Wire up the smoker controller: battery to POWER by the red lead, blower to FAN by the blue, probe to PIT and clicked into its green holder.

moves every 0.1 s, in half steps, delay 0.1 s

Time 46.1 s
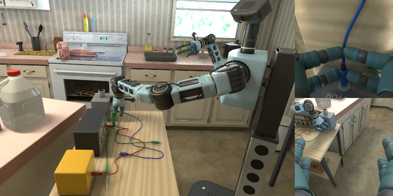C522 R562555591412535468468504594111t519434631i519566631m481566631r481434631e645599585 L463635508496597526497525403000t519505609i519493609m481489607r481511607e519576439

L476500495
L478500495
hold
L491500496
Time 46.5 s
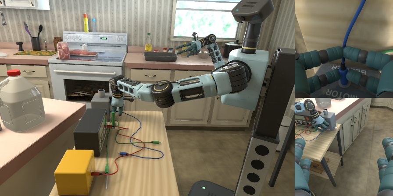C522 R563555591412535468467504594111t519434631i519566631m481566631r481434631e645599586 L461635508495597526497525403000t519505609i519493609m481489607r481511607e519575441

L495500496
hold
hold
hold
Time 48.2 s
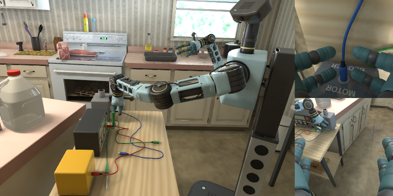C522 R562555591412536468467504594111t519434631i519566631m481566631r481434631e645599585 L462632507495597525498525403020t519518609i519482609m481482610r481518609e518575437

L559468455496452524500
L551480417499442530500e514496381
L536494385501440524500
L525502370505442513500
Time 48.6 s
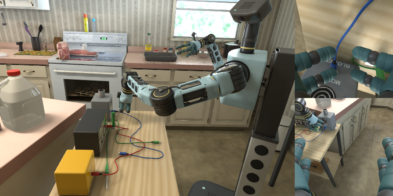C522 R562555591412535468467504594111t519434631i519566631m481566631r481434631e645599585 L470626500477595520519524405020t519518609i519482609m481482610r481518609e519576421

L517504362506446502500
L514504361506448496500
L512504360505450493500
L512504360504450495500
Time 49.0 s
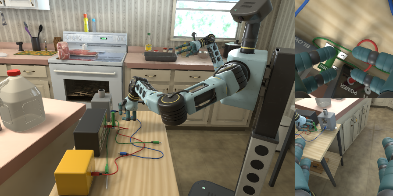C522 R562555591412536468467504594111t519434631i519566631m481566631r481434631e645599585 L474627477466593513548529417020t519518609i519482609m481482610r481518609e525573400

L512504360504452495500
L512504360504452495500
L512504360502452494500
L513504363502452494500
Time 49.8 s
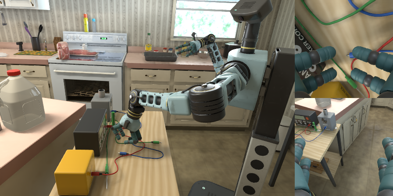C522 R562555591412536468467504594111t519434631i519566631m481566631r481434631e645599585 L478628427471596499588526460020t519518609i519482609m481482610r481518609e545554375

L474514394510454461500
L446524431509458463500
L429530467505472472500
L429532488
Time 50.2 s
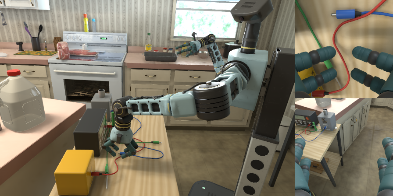C522 R562555591412536468467504594111t519434631i519566631m481566631r481434631e645599585 L475631407493600499599507488020t519518609i519482609m481482610r481518609e544554375

L452522500500496496500
hold
hold
hold
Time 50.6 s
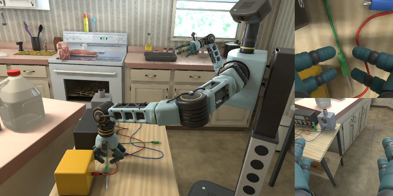C522 R561555591412536468468504594111t519434631i519566631m481566631r481434631e645599585 L465635406501600501600499494020t519518609i519482609m481482610r481518609e536563383

hold
hold
hold
hold
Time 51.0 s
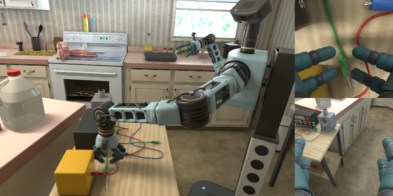C522 R562555591412536468467504594111t519434631i519566631m481566631r481434631e645599585 L465635406500600500600500494020t519518609i519482609m481482610r481518609e536563383

L501498503
hold
hold
hold
L497512507500486500500
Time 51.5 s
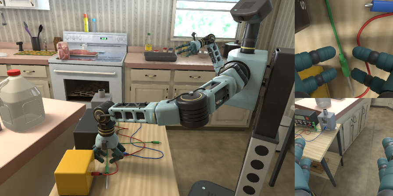C522 R562555591412536468467504594111t519434631i519566631m481566631r481434631e645599585 L465635406500600500600500494020t519518609i519482609m481482610r481518609e536563383

L494524515500474500500
L494534515500476500500
L497532507e488512514
L501528503e492508510
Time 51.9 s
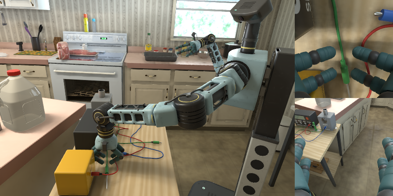C522 R562555591412536468468504594111t519434631i519566631m481566631r481434631e645599585 L464639408500600500600500505020t519518609i519482609m481482610r481518609e535566385

L502522501e495504507
L502514501
hold
hold
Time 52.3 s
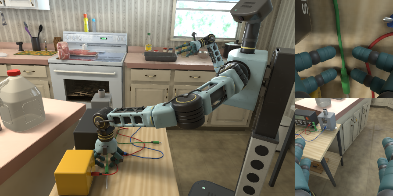C522 R562555591412536468467504594111t519434631i519566631m481566631r481434631e645599585 L464642408500600500600500507020t519518609i519482609m481482609r481518609e534566386

Lr500501501
hold
Lt500496501i500504501m500504501r500496501
hold
Lt500496501i500504501m500504501r500496501
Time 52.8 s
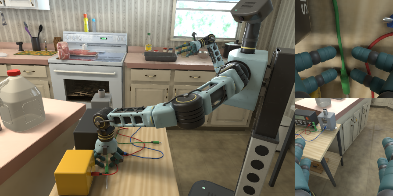C522 R562555591412536468467504594111t519434631i519566631m481566631r481434631e645599585 L464643408500600500600500506016t519516609i519484609m481484609r481516609e534566386

L503508499t500495500i500505500m500505500r500496500
Lt500495500i500505500m500505500r500496500
Lr500496501
Lt500496501i500504501m500504501r500496501
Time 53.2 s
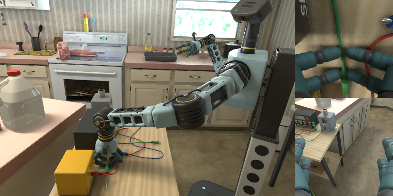C522 R562555591412536468467504594111t519434631i519566631m481566631r481434631e645599585 L464643409500600500600500506004t519510608i519489608m481489608r481511608e534566386

Lt500496501i500504501m500499501r500501501
Lt500496501i500504501
Lt500495501i500504501
Li500505501
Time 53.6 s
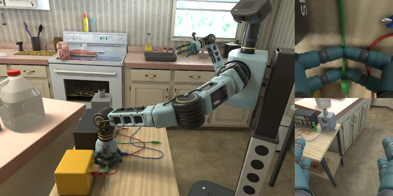C522 R562555591412535468467504594111t519434631i519566631m481566631r481434631e645599585 L464643409500600500600500507000t519506609i519493609m481490609r481511608e534566386

Lt500495500i500505500
Lt500498499i500503498m500503499r500497499
Lt500494494i500509492m500509494r500491494
Lt500491491i500514487m500514489r500486489
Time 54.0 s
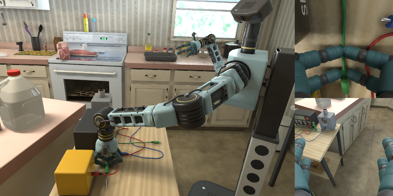C522 R562555591412535468467504594111t519434631i519566631m481566631r481434631e645599585 L464642409500600501600500506000t519505610i519492610m481490609r481511609e534566386

Lt500490491i500516486m500514488r500486488
Li500515488m500513490r500487490
hold
L501504498
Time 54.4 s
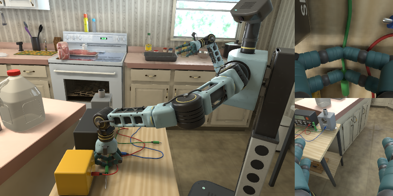C522 R562555591412536468467504594111t519434631i519566631m481566631r481434631e645599585 L464643409500600500600500507000t519504608i519493608m481492607r481509607e534566386

L501498498t500492494i500513491m500510493r500490493
L503488499t500493495i500510493m500507495r500493495
L512482498t500495497i500508496m500504498r500496498
L522476500t500497498i500505497m500501500r500499500
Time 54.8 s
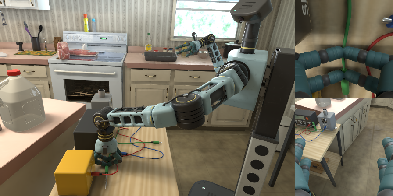C522 R561555591412536468467504594111t519434631i519566631m481566631r481434631e645599585 L464642409500600500600500507000t519505609i519493609m481493607r481508606e534566386

L536480502r500499500
L545482506t500496497i500506496m500502499r500498499
L543488516i500507496r500497499
L537488530t500495496i500508495m500503498r500497498
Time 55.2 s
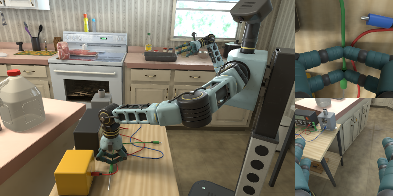C522 R562555591412536468467504594111t519434631i519566631m481566631r481434631e645599585 L470639409500600500600500506000t519505609i519493609m481493607r481508607e537562382

L527490550i500508494m500504497r500496497
L522488563t500494496i500509494m500505497
L517482565t500494495i500509493m500505496r500495496
L513476557t500493495i500510493m500506496r500494496
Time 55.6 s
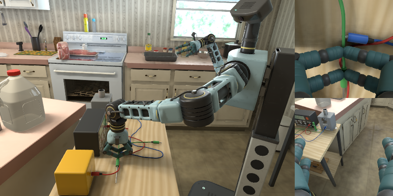C522 R561555591412536468467504594111t519434631i519566631m481566631r481434631e645599585 L474637418500600500600500506000t519505609i519493609m481493607r481508607e538561380

L508480538i500511492
Lt500493494m500507495r500493495
Lt500492494i500512491m500508494
Lr500492494
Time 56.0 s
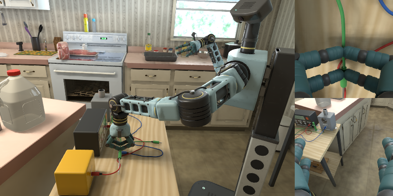C522 R562555591412536468467504594111t519434631i519566631m481566631r481434631e645599585 L475634424500600500600500506000t519505609i519493609m481493607r481508607e537562382

Lt500491493i500513490m500509493r500491493
hold
L503498510i500514489m500510492r500490492
L502496522t500490492i500514488
L501492539i500515488m500511491r500489491
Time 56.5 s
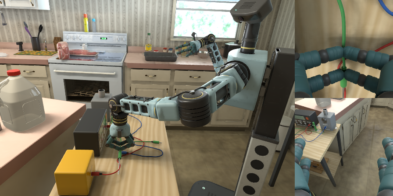C522 R562555591412536468467504594111t519434631i519566631m481566631r481434631e645599585 L475634424500600500600500506000t519505609i519493609m481493607r481508607e537562382

L500488554t500490491i500515487
L502474564500490500500m500512490r500488490
L504456569500476500500i500516487
L522446574500456500500
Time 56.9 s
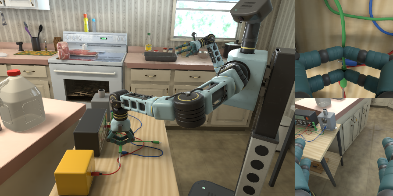C522 R561555591412536468468504594111t519434631i519566631m481566631r481434631e645599585 L475632433500600500600500508000t519505609i519493609m481493607r481508607e534565385

L544446576500438500500
L558458575500424500500
L560470570500418500500
L553484565500414500500e485506520
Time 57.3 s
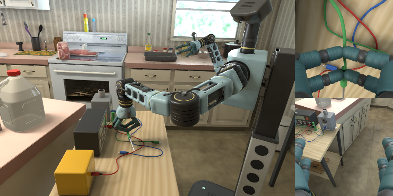C522 R562555591412536468468504594111t519434631i519566631m481566631r481434631e645599585 L481623446500600500592500540000t519505609i519493609m481493607r481508607e531566389

L548496563500414500500
L546508568501414498500
L548520578503416499500
L543544574502424501500
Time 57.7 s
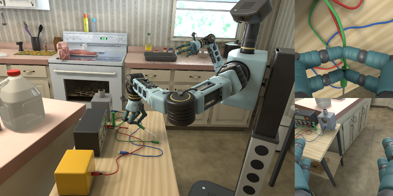C522 R562555591412536468468504594111t519434631i519566631m481566631r481434631e645599586 L489622458500600499559501581000t519505609i519493609m481493607r481508607e529568393

L533576557502438501500
L521586534500460500500
L511574515501480498500
L507552505
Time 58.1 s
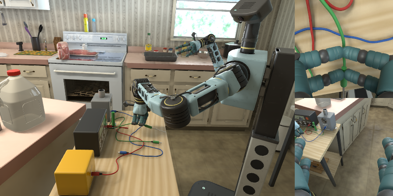C522 R562555591412536468468504594111t519434631i519566631m481566631r481434631e645599586 L495633469500600500524500597000t519505609i519493609m481493607r481508607e526575399

L503536499502498501500
L503522499
Li500515487m500509492r500491492
Lt500489491i500516487m500509493r500491493
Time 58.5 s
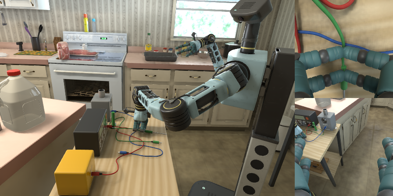C522 R562555591412536468467504594111t519434631i519566631m481566631r481434631e645599586 L496641470501600500520500598000t519505609i519493609m481495606r481505606e527577400

L501502498
hold
hold
Lt500492493i500513489m500507495r500493495
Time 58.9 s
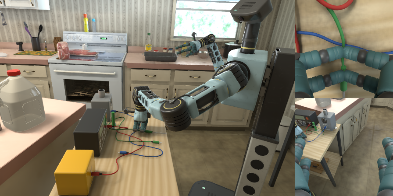C522 R562555591412536468467504594111t519434631i519566631m481566631r481434631e645599586 L496641470500600500520500598000t519505609i519493609m481495605r481506605e527578400

Lt500501497i500503495m500499500r500501500
Lt500510499i500492499m500490503r500510503
Lt500513500i500489500m500487504r500512504
Li500489501m500487504r500510503
Lm500490503
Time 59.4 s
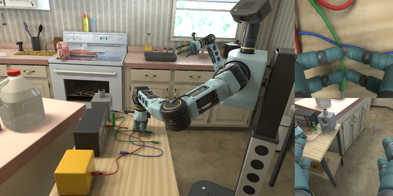C522 R562555591412536468467504594111t519434631i519566631m481566631r481434631e645599586 L496641470500600500521500598007t519512608i519489608m481490606r481512608e527578400

L503498499m500496501
Lm500499500
hold
Lm500501500
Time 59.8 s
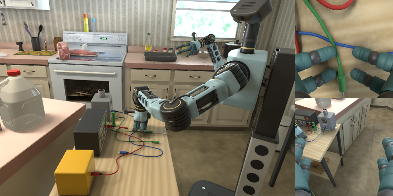C522 R562555591412536468467504594111t519434631i519566631m481566631r481434631e645599586 L496641470500600500521500598020t519518609i519482609m481481609r481518609e527578400

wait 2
L501496498
L501494498
L501484498
L503474499
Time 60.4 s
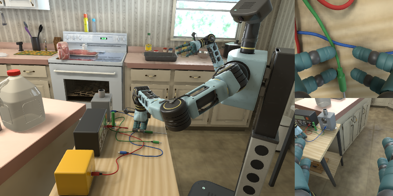C522 R562555591412536468467504594111t519434631i519566631m481566631r481434631e645599586 L496641470500600500521500598020t519518609i519482609m481482609r481518609e527577400

L502464501500510504500
L500458500502528512500
L498458495504548521500
L496462488504562532500
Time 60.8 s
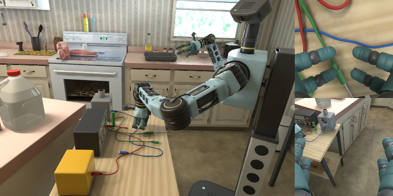C522 R562555591412536468467504594111t519434631i519566631m481566631r481434631e645599586 L496636470498600501527500596020t519518609i519482609m481482609r481518609e527576399

L496472479503570536500
L494484474498574536500
L493494469492578531500
L494498467483580526500
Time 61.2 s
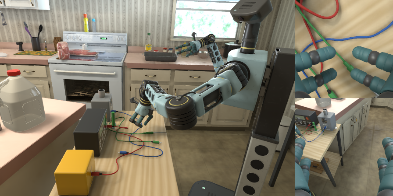C522 R562555591412536468467504594111t519434631i519566631m481566631r481434631e645599586 L494630467479598507562508578020t519518609i519482609m481482609r481518609e530571391

L495500465477580519500
L497502464473580513500
L498504462472580510500
L499504461471580508500
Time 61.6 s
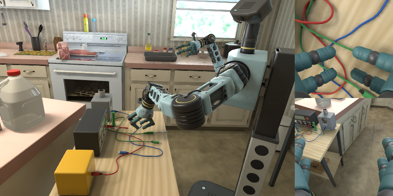C522 R562555591412536468467504594111t519434631i519566631m481566631r481434631e645599586 L493630462470595508589525538020t519518609i519482609m481482609r481518609e534566385

L498504458469580507500
L498504456469578507500
L497506454470578505500
L496504451470580505500
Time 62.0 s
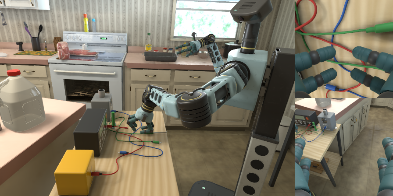C522 R562555591412536468467504594111t519434631i519566631m481566631r481434631e645599586 L492631454469595506594531486020t519518609i519482609m481482609r481518609e537563382

L494504450468580504500
L495504448468580504500
L494504446468580500500
L493502443468580498500
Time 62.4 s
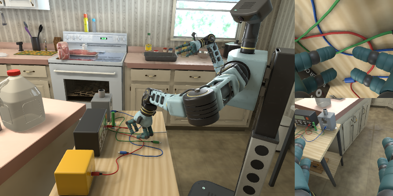C522 R562555591412536468467504594111t519434631i519566631m481566631r481434631e645599586 L491632446469595503574527438020t519518609i519482609m481482609r481518609e541559378

L491500442470580494500
L490500440470580494500
L486502438473578493500
L486502440474574494500
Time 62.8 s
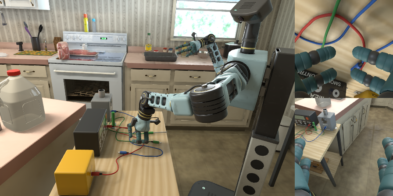C522 R562555591412536468467504594111t519434631i519566631m481566631r481434631e645599586 L489633435472596500536511407020t519518609i519482609m481482609r481518609e545554375

L484508448481558494500
L484518459488538497500
L489520474494520500500
L495514487
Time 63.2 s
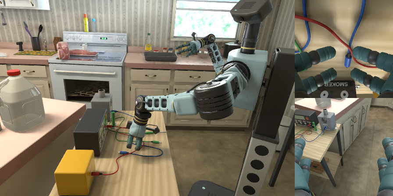C522 R562555591412536468467504594111t519434631i519566631m481566631r481434631e645599586 L487634426475597498499498400020t519518609i519482609m481482609r481518609e547552374

hold
hold
hold
L473496502500500489500
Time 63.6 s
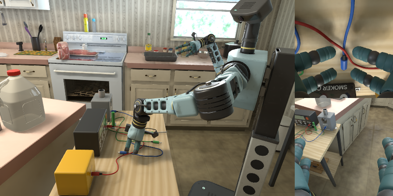C522 R562555591412536468467504594111t519434631i519566631m481566631r481434631e645599586 L486636424475597498495497400020t519518609i519482609m481482609r481518609e547552374

L444496501501500477500
L418500501502498468500
L412508503503498467500e427564567
L427518505502500473500e439552566
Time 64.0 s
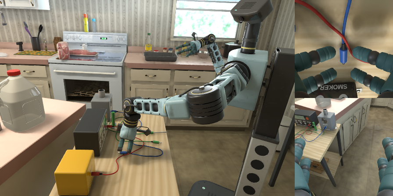C522 R562555591412536468468504594111t519434631i519566631m481566631r481434631e645599586 L478636424486599499495498400020t519518609i519482609m481482609r481518609e541558378

L449526503501500481500e453538556
L473528502e471526538
L492524499499500497500
L509516499
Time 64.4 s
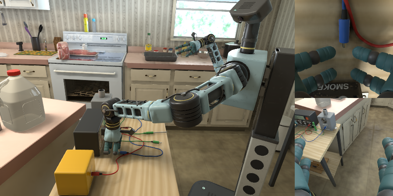C522 R561555591412536468468504594111t519434631i519566631m481566631r481434631e645599585 L467640425500600500496500400020t519518609i519482609m481482609r481518609e532566388

L522508498
L533502498
L542500498
L549500496
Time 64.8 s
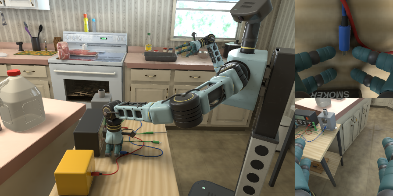C522 R562555591412536468467504594111t519434631i519566631m481566631r481434631e645599585 L470642425500600500495500400020t519518609i519482609m481482609r481518609e533566387

L551500497
L553500498
L551500497
L546500497
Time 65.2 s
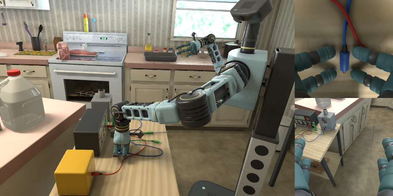C522 R562555591412536468467504594111t519434631i519566631m481566631r481434631e645599585 L478642424500600499495499400020t519518609i519482609m481482609r481518609e537563382

L540500497
L527500498
hold
L498502499
